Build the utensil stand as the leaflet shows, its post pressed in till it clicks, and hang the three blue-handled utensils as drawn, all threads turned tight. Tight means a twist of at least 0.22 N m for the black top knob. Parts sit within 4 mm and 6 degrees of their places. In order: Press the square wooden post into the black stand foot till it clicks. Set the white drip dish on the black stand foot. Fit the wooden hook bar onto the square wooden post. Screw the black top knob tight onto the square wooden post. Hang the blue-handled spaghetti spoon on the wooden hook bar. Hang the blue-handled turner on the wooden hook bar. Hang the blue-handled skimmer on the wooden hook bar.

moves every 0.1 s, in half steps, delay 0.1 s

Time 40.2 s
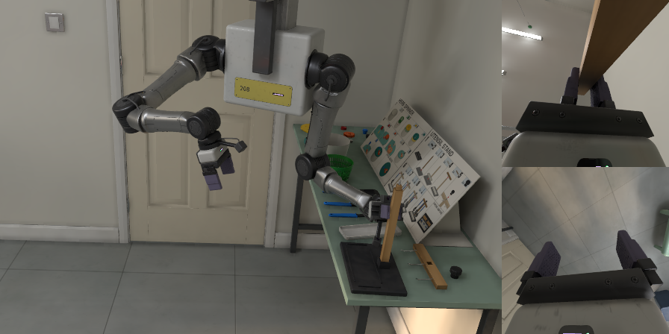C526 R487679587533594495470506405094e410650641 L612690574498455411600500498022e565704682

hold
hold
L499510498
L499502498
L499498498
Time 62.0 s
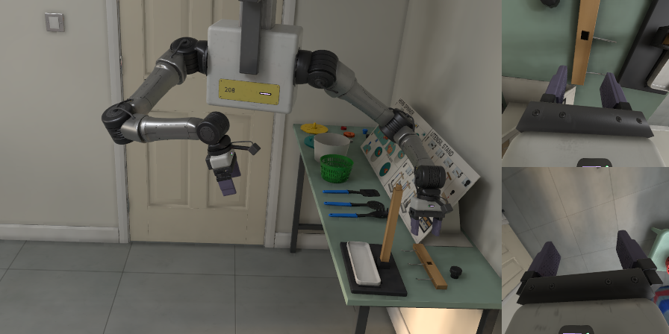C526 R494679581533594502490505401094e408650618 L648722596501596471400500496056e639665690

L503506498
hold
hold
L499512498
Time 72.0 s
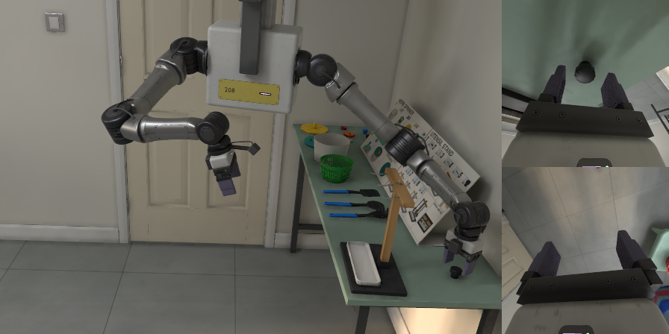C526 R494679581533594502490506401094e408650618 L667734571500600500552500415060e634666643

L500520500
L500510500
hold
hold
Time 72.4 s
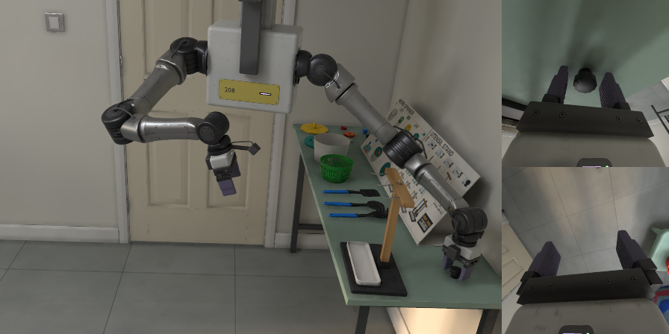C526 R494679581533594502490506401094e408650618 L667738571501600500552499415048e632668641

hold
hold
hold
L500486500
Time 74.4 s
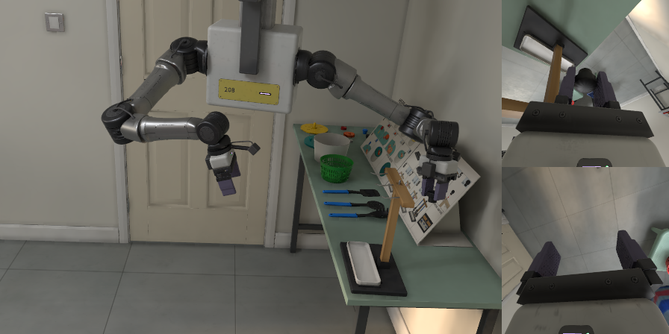C526 R494679581533594502490506401094e408650618 L635673573501599485552487416032e646652658

L427432509518506501500
L430446507516504501500e507434460
L435458506511504502500e502446466
L446474505508502501500e500458473
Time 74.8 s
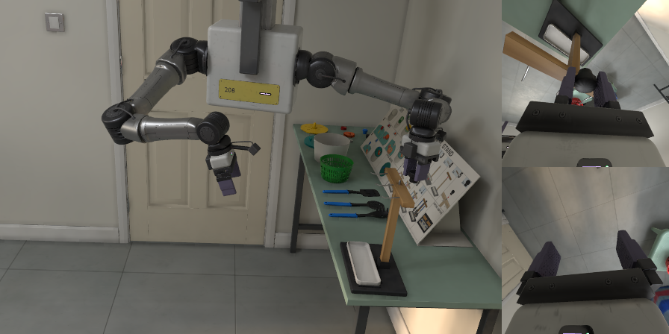C526 R494679581533594502490506401094e408650618 L620660574501600497548497412032e651632650

L461496504e497488482
L474510502e496510491
hold
hold
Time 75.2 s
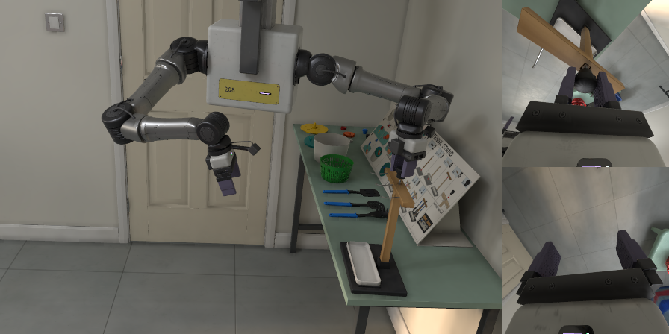C526 R494679581533594502491506401094e408650618 L612659575500600499548499412032e651628646

hold
L500500500
L499502498
L499508498502500499500
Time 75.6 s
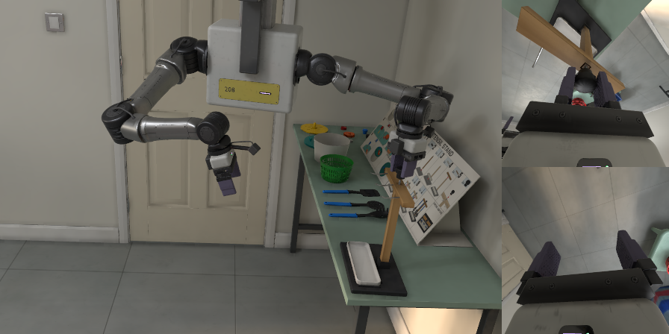C526 R494679581533594502491506401094e408649618 L612659575500600499548499412032e651629646

L502512499
L502514499
L502514499
L500512500
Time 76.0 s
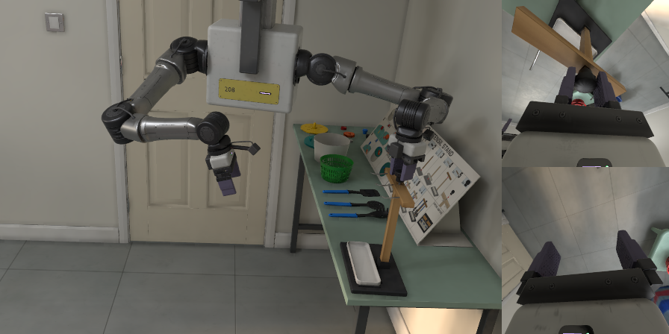C526 R494679581533594502490506401094e408649618 L612662575501600500548500412032e650630646

L500510500
hold
hold
L498504501500546500500
L498504501502594499500
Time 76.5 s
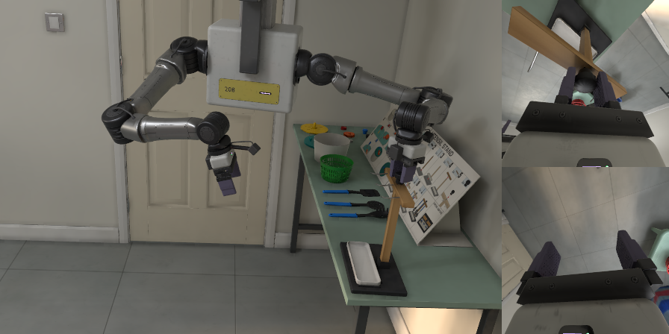C526 R494679581533594502490506401094e408649618 L612663575501600500548500412032e650630646

L500504500502612499500
L500504500502612499500
L500504503503614500500
L500504503503612500500e502498503
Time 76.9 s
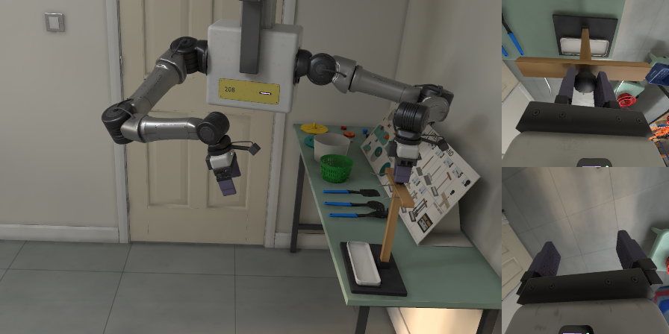C526 R494679581533594502490506401094e408649618 L612663575501600500475500403032e651628646

L500504503503614500500
L500504503502614499500
L501504502502614499500
L501504502503614498500
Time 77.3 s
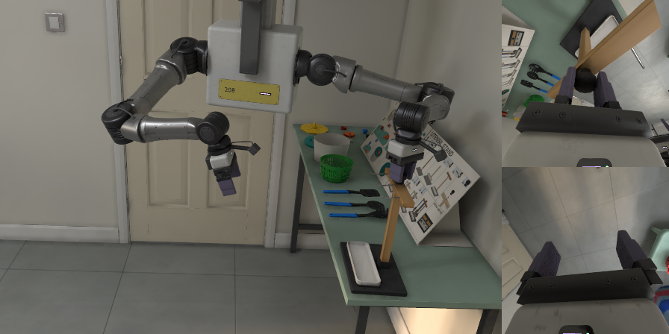C526 R494679581533594502490506401094e408650618 L612663575500600499411500454032e651626646

L501504502503612498500
L501504502502612499500
L501504502502612499500
L501504502502614499500
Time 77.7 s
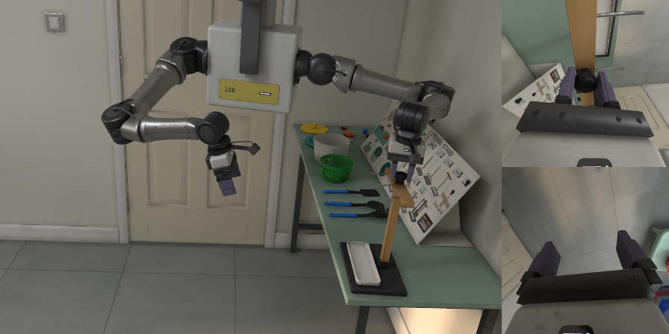C526 R494679581533594502490506401094e408650618 L612663575500600500406500535032e651625646

L501504502502614499500
L501504502500614500500
L501504502500612500500
L501502502502612499500
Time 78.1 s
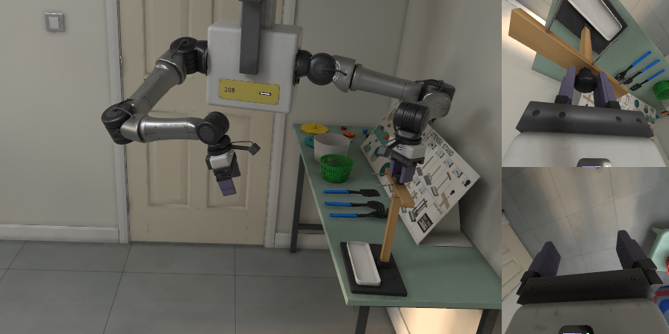C526 R494679581533594502490506401094e408650618 L612663575501600500464500593032e652623646

L501502502502614499500
L501502502502614499500
L501502502502612499500
L501502502502612499500
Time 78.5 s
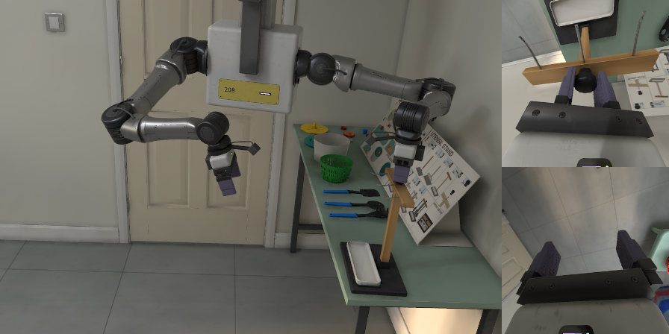C526 R494679581533594502490506401094e408650618 L612663575501600500546500589032e652622646

L501502502502612499500
L500502500502612499500
L500502500503612498500e499514498
L501502502503604498500
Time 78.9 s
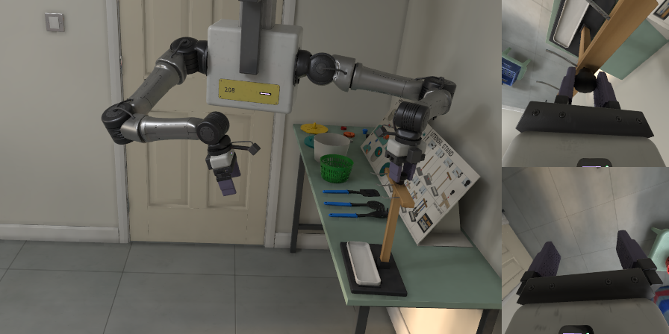C526 R494679581533594502490506401094e408650618 L612663575500600499597500525032e652621646

L501502502502566499500
hold
L500502500
hold
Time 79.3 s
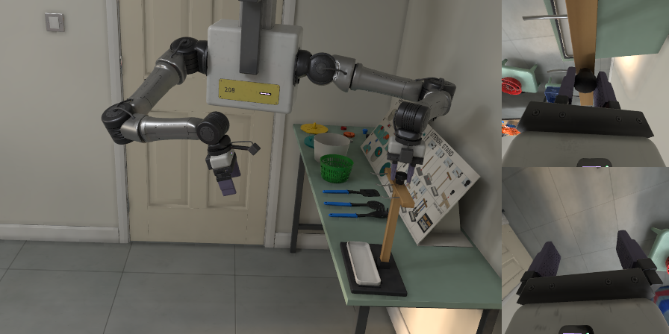C526 R494679581533594502490506401094e408650618 L612663575500600500597500476032e652622646

L500502500499500498512
hold
hold
hold
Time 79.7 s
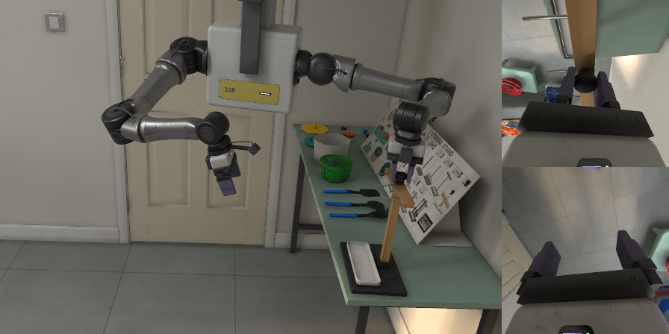C526 R494679581533594502490506401094e408650618 L612663575500600500597500475032e652622646

hold
hold
L500500500500492500500
L500500500500452500500
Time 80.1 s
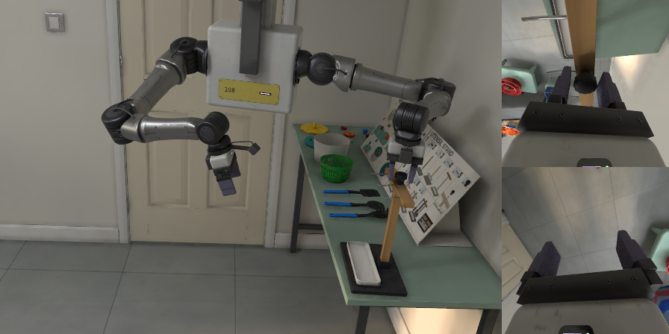C526 R494679581533594502490506401094e408650618 L612664575501600500597499476044e652622646

L500500500500410500500
L500500500499390498500
L500500500499386498500
L500500500498386501500
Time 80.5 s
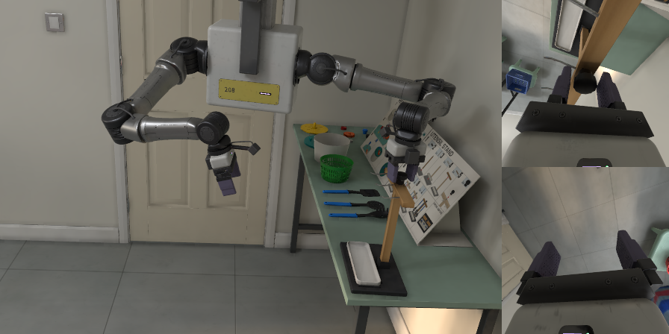C526 R494679581533594502490506401094e408650618 L612664575501600500595499530044e652623646

L502498499498386501500e499504498
L502498499500386500500
L500502500499386498500
L498502501499388498500
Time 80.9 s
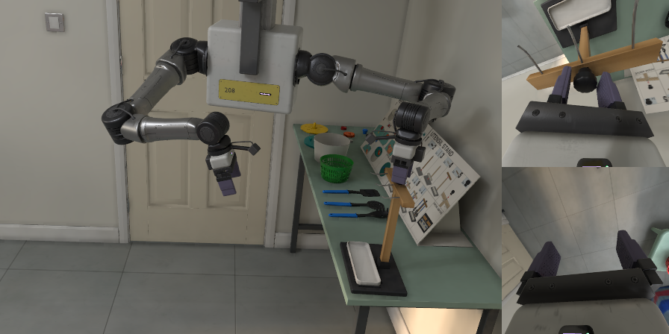C526 R494679581533594502490506401094e408650618 L612663575501600500539499592044e652624646

L498500501498388501500
L500500500498386501500
L500500500499386498500e498512501
L500500500499386498500
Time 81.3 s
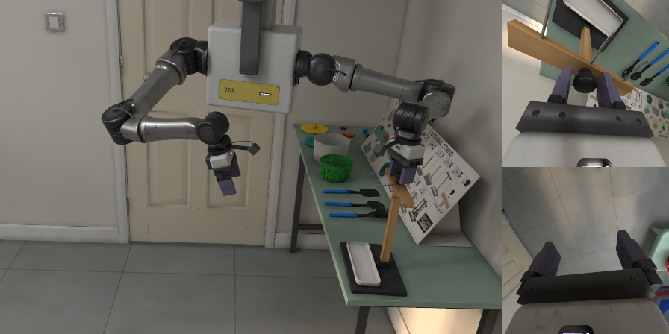C526 R494679581533594502490506401094e408650618 L612664575501600500457500590044e652623646

L500502500500386500500
L500500500498388501500
L500498500497386500500
L500500500499386498500
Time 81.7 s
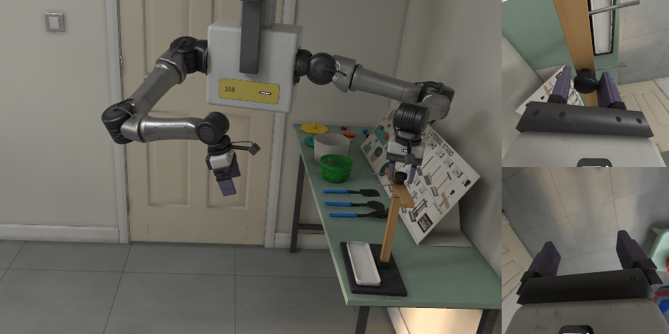C526 R494679581533594502491506401094e408649618 L612664575501600500404501527044e651625646

L500500500500386500500
L500500500500388500500
L500500500500388500500e499510498
L500500500497386500500
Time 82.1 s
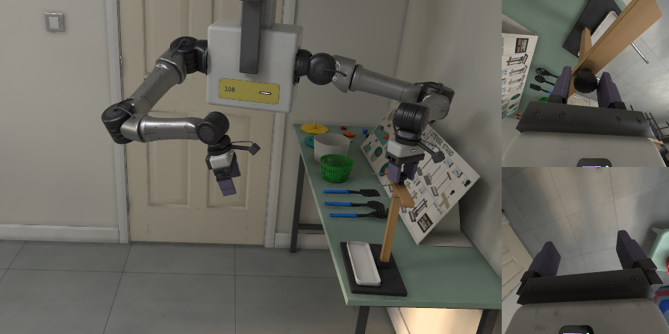C526 R494679581533594502490506401094e408649618 L612664575501600500416501445044e651626646

L500500500499386498500e500514503
L500500500500388500500
L499502498498388501482
L500500500499386498500
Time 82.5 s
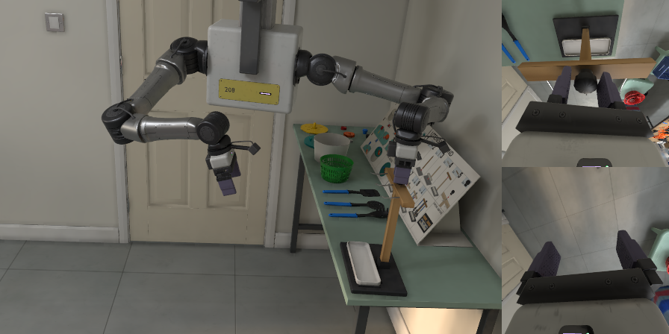C526 R494679581533594502490506401094e408650618 L612664575501600500486500401044e651629646

L501500502500392500500
L500500500500434500500
L500500500500476500500
hold
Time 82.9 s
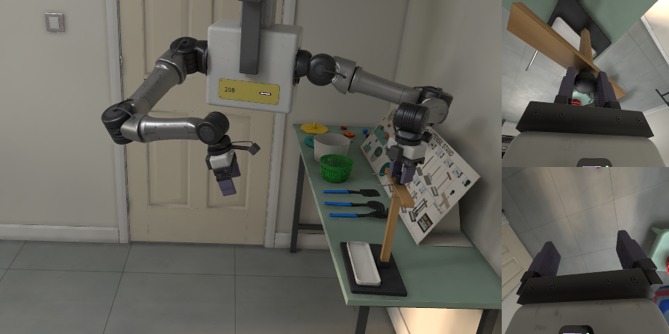C526 R494679581533594502490506401094e408650618 L612664575501600500553500415032e650630646

L500500500500500500492
hold
hold
L500500500500548500500e500500500
L500500500500596500500
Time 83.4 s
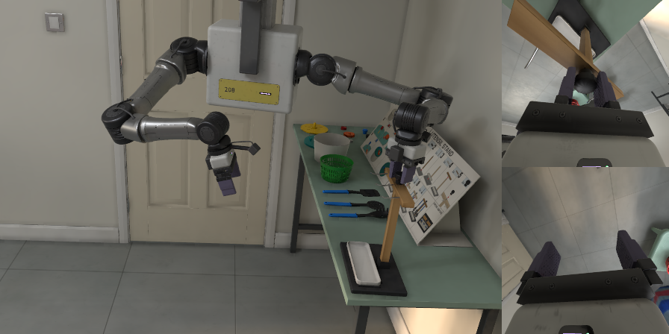C526 R494679581533594502490506401094e408650618 L612664575501600500552500414032e650630646

L500500500500612500500
L500500500500612500500
L500500500502614499500
L500500500502614499500
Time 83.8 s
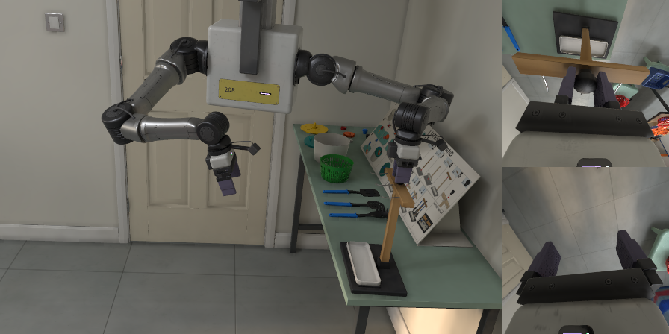C526 R494679581533594502490506401094e408650618 L612664575501600500471500404032e651627646

L501500502503614500500
L501500502503614500500e500498500
L501500502502614499500
L501500502502614499500
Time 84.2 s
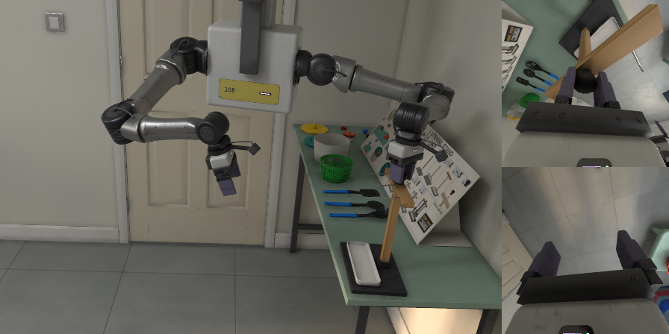C526 R494679581533594502490506401094e408650618 L612664575500600500414500449032e651626646

L501500502502614499500
L501500502502614499500
L501500502502614499500
L500500500502612499500
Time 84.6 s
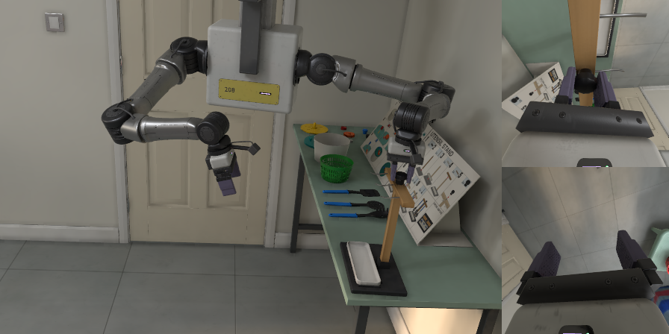C526 R494679581533594502490506401094e408650618 L612664575500600500405500532032e652624646

L500500500502614499500
L501500502502614499500
L501500502500614500500
L500500500500614500500
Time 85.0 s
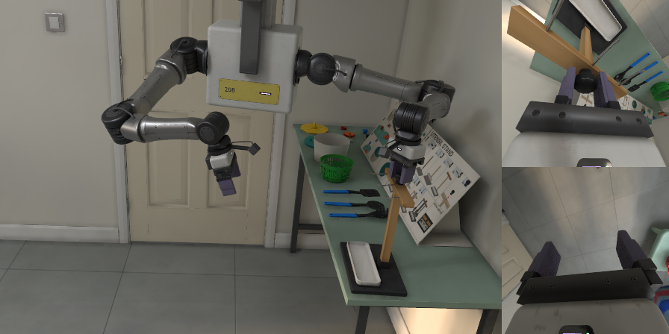C526 R494679581533594502490506401094e408650618 L612664575501600500461500592032e652624646

L500500500502614499500
L500500500502614499500
L501500502503614500500e500502500
L501500502503614500500
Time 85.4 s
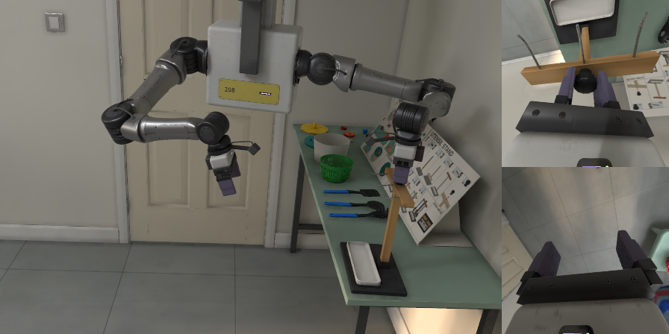C526 R494679581533594502490506401094e408650618 L612664575501600500554500584032e652623646

L501500502502614499500
L501500502502614499500
L501500502502614499500
L501500502502604499500
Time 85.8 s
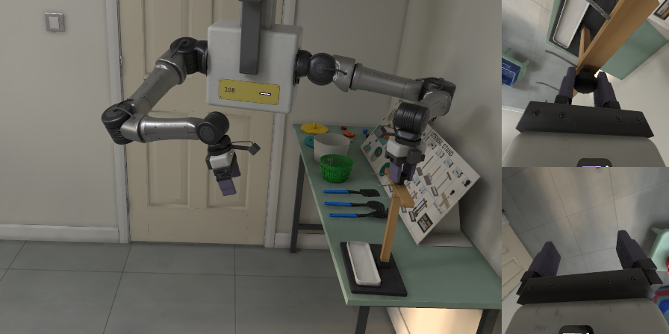C526 R494679581533594502490506401094e408650618 L612664575500600499597500525032e652622646

L500500500502566499500
L500500500502524499500
hold
hold
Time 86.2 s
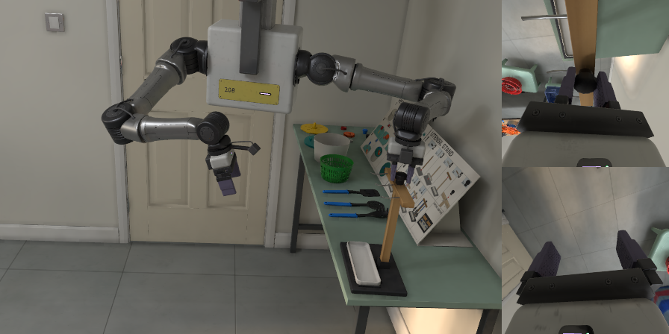C526 R494679581533594502490506401094e408650618 L612664575500600500597500476032e652622646

L501500502500500497512
hold
hold
hold
L500500500500492500500
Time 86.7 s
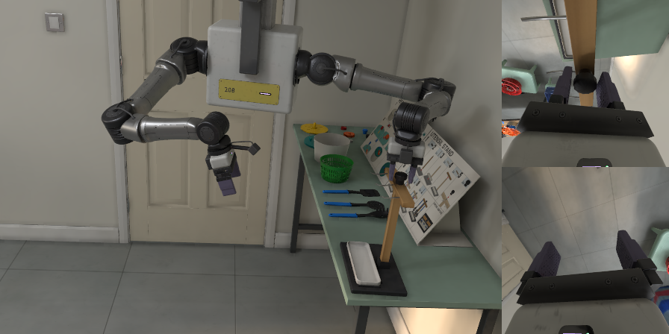C526 R494679581533594502490506401094e408650618 L612664575501600500597499476044e652622646

L500500500500454500500
L500500500500410500500
L500500500497390500500
L500500500497386500500
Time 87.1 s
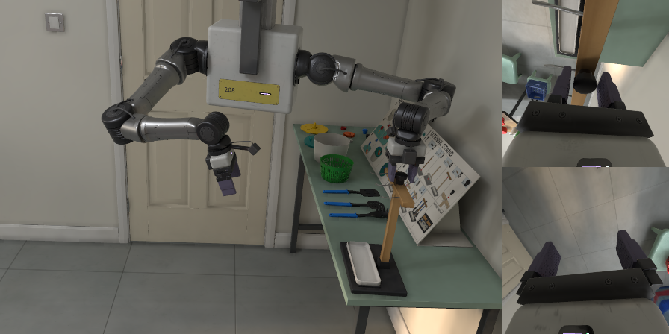C526 R494679581533594502490506401094e408650618 L612664575501600501598499520044e652622646

L500500500500386500500e498508497
L500500500500388500500
L499500498497388500500
L500500500497386500500
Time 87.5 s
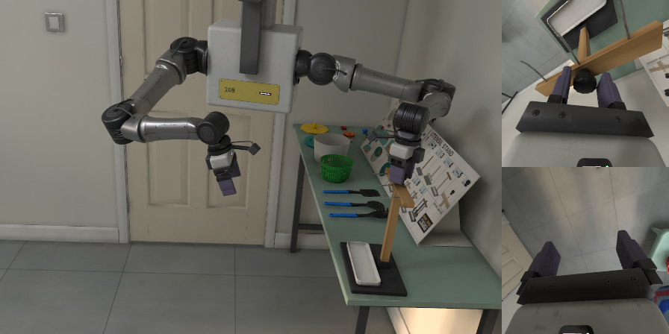C526 R494679581533594502490506401094e408650618 L612664575501600500559499581044e652623646

L500500500500386500500e499508498
L500500500500386500500
L500502500498386501500
L500500500497388500500e500508503
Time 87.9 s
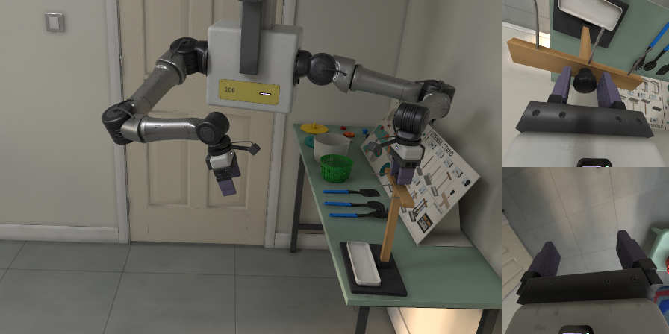C526 R494679581533594502490506401094e408650618 L612664575501600500477500597044e651624646

L500500500499386498500
L500502500500386500500
L500500500498386501500
L500498500500386500500
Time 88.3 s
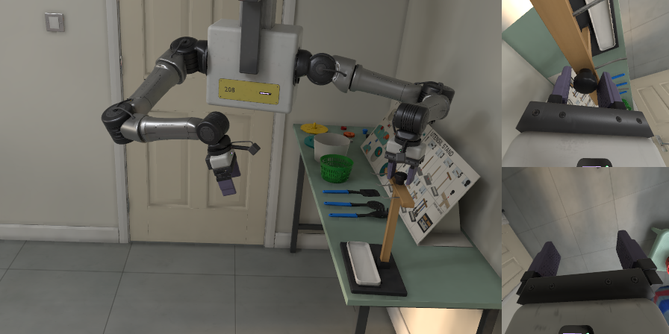C526 R494679581533594502490506401094e408650618 L612664575501600500412501547044e651626646

L500500500499388498500
L500500500499388498500
L500500500500386500500
L500500500498386501500
